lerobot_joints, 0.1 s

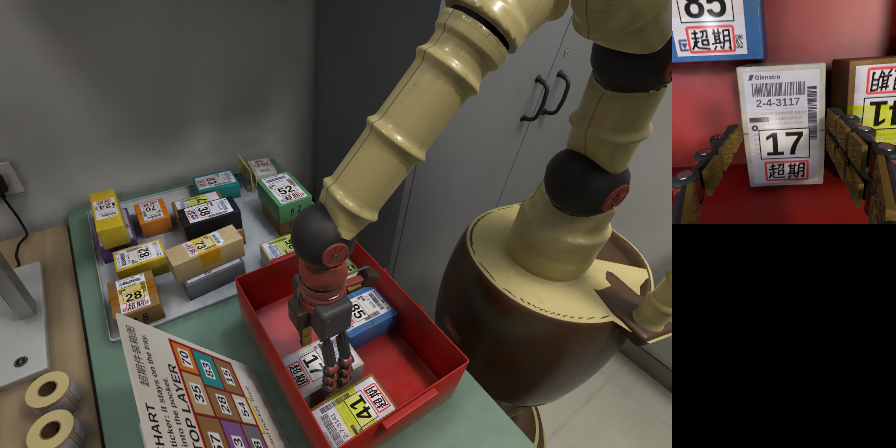R joints -6 9 36 98 2 36 -9, 536 58 67, 0 2 -100, -22 98 2, 85. Torso joints 156. Base. Camera 657 395 672, -28 -71 -65, -94 33 5
{"j1.pos": -5.7, "j2.pos": 9.4, "j3.pos": 36.1, "j4.pos": 98.1, "j5.pos": 2.3, "j6.pos": 36.0, "j7.pos": -8.7, "grip.pos": 64, "t1.pos": 156.4, "forward.pos": 0.0, "left.pos": 0.0, "turn_left.pos": 0.0}

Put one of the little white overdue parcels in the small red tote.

{"j1.pos": -3.4, "j2.pos": 9.5, "j3.pos": 35.9, "j4.pos": 97.7, "j5.pos": 8.6, "j6.pos": 37.6, "j7.pos": -15.9, "grip.pos": 64, "t1.pos": 156.4, "forward.pos": 0.1, "left.pos": -0.1, "turn_left.pos": 0.0}
